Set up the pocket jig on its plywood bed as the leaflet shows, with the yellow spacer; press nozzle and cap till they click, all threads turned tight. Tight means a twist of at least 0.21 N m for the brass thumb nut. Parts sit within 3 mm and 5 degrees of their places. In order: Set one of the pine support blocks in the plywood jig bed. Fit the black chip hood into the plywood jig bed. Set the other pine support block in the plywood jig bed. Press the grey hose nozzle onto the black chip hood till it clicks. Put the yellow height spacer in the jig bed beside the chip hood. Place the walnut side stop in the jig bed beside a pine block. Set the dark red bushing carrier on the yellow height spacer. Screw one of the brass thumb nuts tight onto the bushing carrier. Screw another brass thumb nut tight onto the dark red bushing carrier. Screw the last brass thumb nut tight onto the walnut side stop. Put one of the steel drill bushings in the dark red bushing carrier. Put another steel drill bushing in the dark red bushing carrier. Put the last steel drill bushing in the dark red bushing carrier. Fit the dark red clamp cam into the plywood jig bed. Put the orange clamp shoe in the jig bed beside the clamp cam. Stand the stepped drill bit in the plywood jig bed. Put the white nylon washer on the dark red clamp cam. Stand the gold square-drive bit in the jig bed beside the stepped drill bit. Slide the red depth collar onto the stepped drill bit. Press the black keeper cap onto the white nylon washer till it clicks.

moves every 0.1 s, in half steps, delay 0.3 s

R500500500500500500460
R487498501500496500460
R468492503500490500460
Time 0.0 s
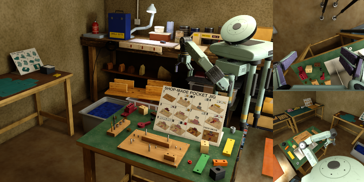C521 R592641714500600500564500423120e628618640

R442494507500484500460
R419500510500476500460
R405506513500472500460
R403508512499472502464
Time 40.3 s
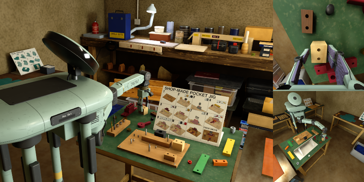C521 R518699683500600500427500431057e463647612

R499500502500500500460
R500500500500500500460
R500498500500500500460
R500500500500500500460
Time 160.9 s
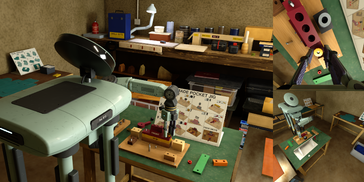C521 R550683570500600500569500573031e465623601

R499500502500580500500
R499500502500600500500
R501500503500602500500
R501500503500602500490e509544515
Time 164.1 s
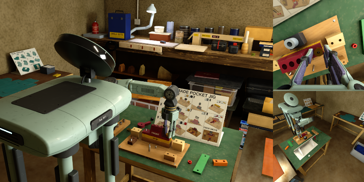C521 R550684570500600500576500434033e466628603

R500498500500398500500e500502500
R500500500500400500500e499504502
R500500500500400500500e500500500
R500500500500400500500
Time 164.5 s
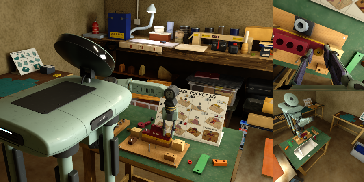C521 R550684570500600500599500513033e466629603

R500500500500406500485e494470489
R500500500500442500500
R500500500500480500500
R500500500500500500500
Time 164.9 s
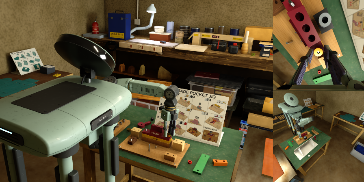C521 R550684570500600500573500569032e465625601

hold
hold
R500500500500542500490
R500500500500584500500
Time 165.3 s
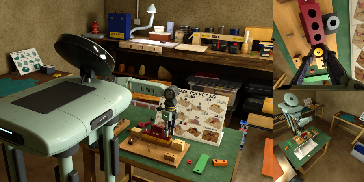C521 R550684570500600500567500575026e465624601

R500500500500598500500e509542515
R500500500500600500500
R500500500500602500500
R500500500500600500500
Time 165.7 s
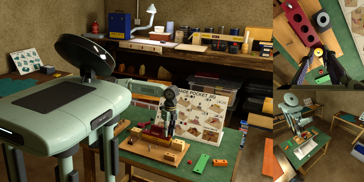C521 R550684570500600500594500535025e466630603

R500500500500600500500
R500500500500602500500e504520506
R500500500500602500500e502504501
R500500500500604500500
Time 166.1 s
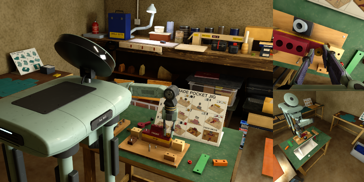C521 R549684570500600500593500462025e468637605

R500500500500604500490e498496499
R502500501500604500490
R500500500500606500490e502504501
R498500499500606500500e498496499
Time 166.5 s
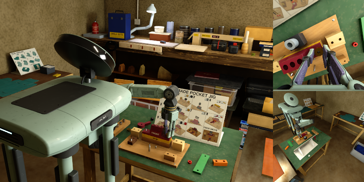C521 R549684570500600500543500410026e468638605

R497500501500604500500
R500500500500604500500e500500500
R500500500499604502500e501494498
R497500501499598502500
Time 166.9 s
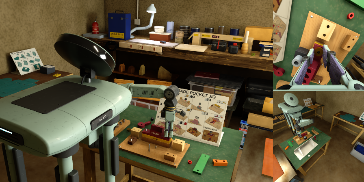C521 R550684570500600500461500408026e468639606

R499500502500562500500
hold
hold
hold
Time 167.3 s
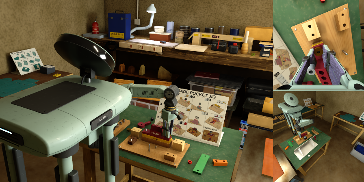C521 R550684570500600500420500440025e468639606

R500500500500502500510
R500500500500502500507
hold
R500500500
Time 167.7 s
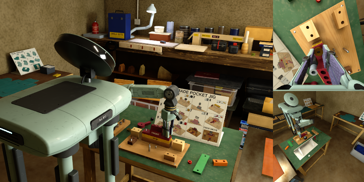C521 R550684570500600500419500442029e468639606

R500486500
R500462500
R496438505
R490424513500498500500
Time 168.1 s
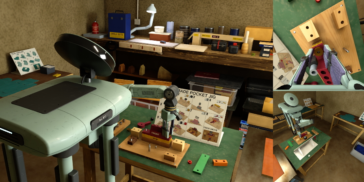C521 R550681570500600500418500442032e468639606

R477436538500496500507e464456488
R459476567500492500500e432468492
R446502588500488500500e420494498
R440510596500488500500
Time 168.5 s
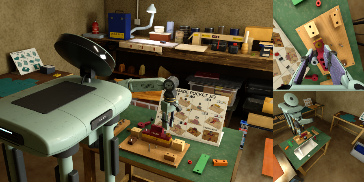C521 R546668576500600500419500441034e465631604

R438512591500488500500
R432512584500488500500e420492484
R423510575499488502500e416486478
R414508567501488503500e418500479
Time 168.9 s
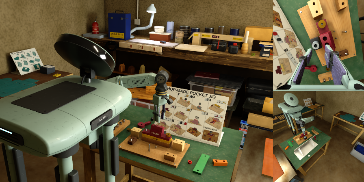C521 R535670593501600500425500434039e448633603

R410510556502488501500
R405512546502490501500
R403520540500490500500e412496457
R407534538500488500500e416494452
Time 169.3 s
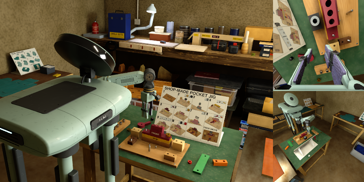C521 R514672609500600500431500427039e430633599

R422556529499488502500
R447580520499488502500
R468586512500490500500
R487570505502494501500
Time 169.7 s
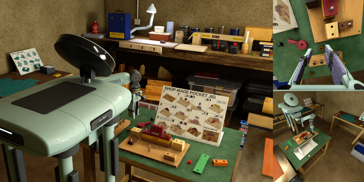C521 R497679616500600499437500422039e412635590

R497544501502496501500
R501520498
hold
hold
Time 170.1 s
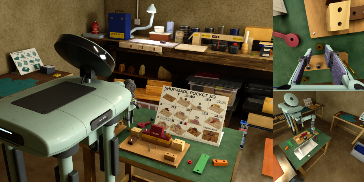C521 R493695617500600500441500419039e408642589

hold
R498520499
R497540497
R497542497
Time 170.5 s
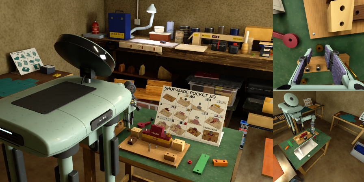C521 R493695617500600500442500419039e408642589

R499530497
R501516498
hold
hold
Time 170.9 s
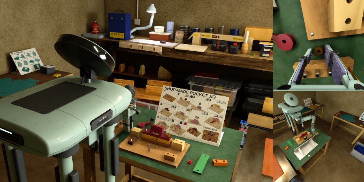C521 R493703617500600500441500419039e407646590

R499500502500500500461
hold
hold
hold
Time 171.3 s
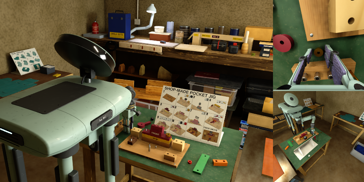C521 R493703617500600500441500419035e407646590

hold
hold
hold
hold
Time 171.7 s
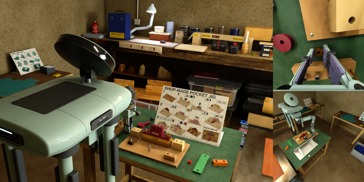C521 R493704617500600500442500419026e407646590

R499496497
R493478490500496500500
R486458478500494500500
R467454451500490500500
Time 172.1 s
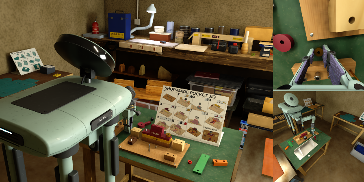C521 R492703616500600500442500419026e407646589

R450458425498486499500
R443462411498484499500
R452464411497484501500
R488460418497484501500
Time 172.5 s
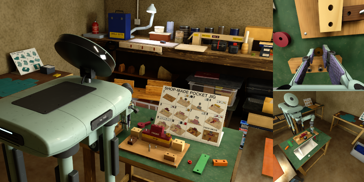C521 R486694607501600501448501415026e399641582

R532452429497484501500
R573456458497484501500
R599464485497484501500
R608468498498484499500e602464571
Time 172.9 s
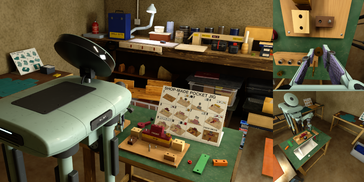C521 R485684588500600500460500408026e394635574

R611468501501484498500e608482572
R604476502501486498500e601488558
R589486502501488498500e589508550
R557506499501492498500e558522537
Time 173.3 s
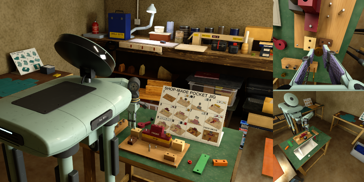C521 R508677587499600500471499404026e416626589

R525524498
R504518500
R502506501
hold
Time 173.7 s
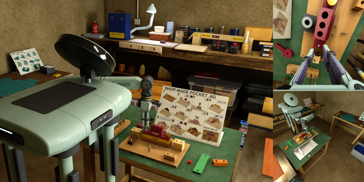C521 R518679587500600500476500403026e429628596

R500500500
hold
R501504498500498500500
R501508498
R501508498
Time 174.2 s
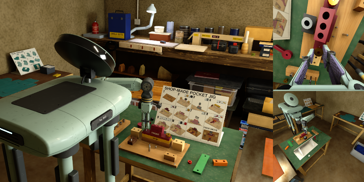C521 R518679587500600500475500403026e429628597

R501504498
R501502498501498498500
R500502500
R500502500
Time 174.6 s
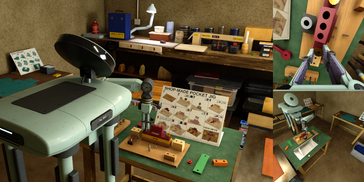C521 R518681587500600500476500403026e429629597

R500504500
R500506500
R500506500
R500508500
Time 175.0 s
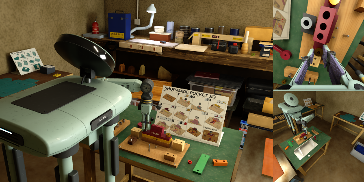C521 R518681587501600500477500403026e429629597

R500512500
hold
R500504500
hold
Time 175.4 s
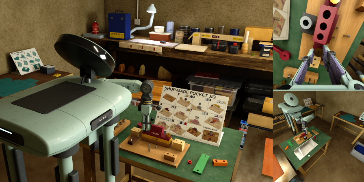C521 R518683587501600500477500403025e429630597

hold
R502504501500508500500
R503504499500522500500
R503504499500556500500
R503504499500590500500
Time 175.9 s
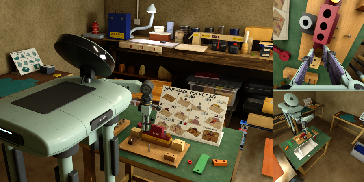C521 R519683587501600500473500404025e429630597

R503504499500606500500
R503504499500608500500e509524510
R503504499500608500500e505508504
R503504499501608498500e503512503
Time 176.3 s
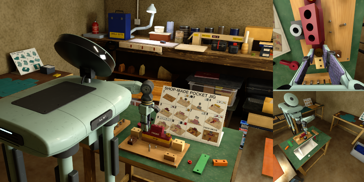C521 R519683587501600500420500439025e430637600

R502504501501610498500e497506501
R500504500501610498500e500504500
R500504500503610499500e498498499
R500504500503610499500e500502500
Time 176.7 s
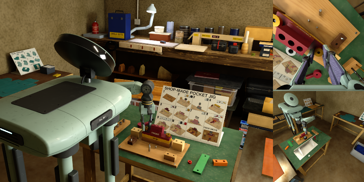C521 R519683587500600499400500505025e431639601

R500504500501608498500e496500498
R502504501500608500500
R501504503500608500500e504532511
R501504503501602498510
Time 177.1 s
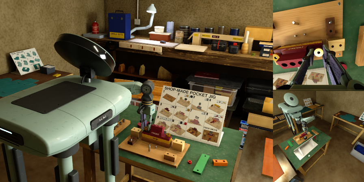C521 R519683587501600500434501575025e431638601

R501504503501562498508
R499502502500514500500
R500498500500456500500
R501500498500414500500
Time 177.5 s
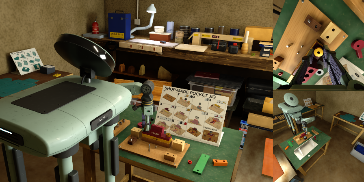C521 R519684587501600500495500600034e432645603

R500500500500392500500
R500500500498392499500
R500500500498390499500e489448480
R500500500500392500500
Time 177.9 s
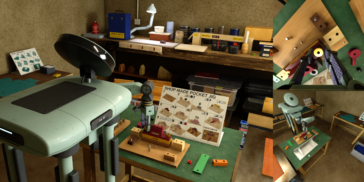C521 R519684587501600500437500577033e431639601

R502500501497388501500e499456482
R502500501498392499500e501486494
R500498500500392500500e501506503
R500500500500390500500e500500500
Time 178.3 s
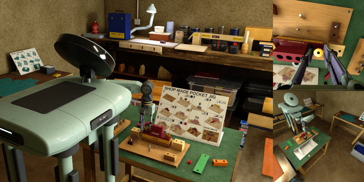C521 R519684587500600500400500507033e429628597

R500500500498392499500e500502500
R500500500498390499500e499496497
R500500500500392500500e500498500
R500500500499398502485e500498500
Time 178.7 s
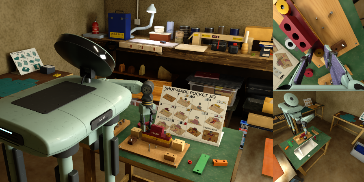C521 R519684587501600500427501432033e429629597

R500500500498440499500
R500500500500490500500
R500500500500544500500
R499500502500586500500
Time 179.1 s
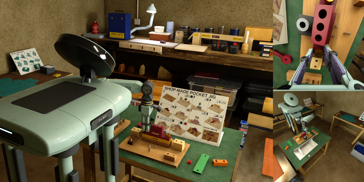C521 R519684587501600500475500403028e429628597

R499500502501606498500
R501500503503610499500
R501500503503612499490e507524510
R501500503503610499500e501508503
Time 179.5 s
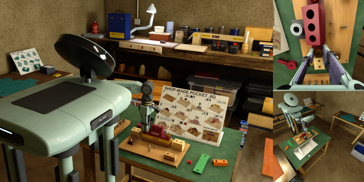C521 R519684587501600499424500436025e430635599

R501500503503608499500e503510503
R501500503501610498500e500502500
R503498503501612498500e502502501
R503498503501610498500e498496499
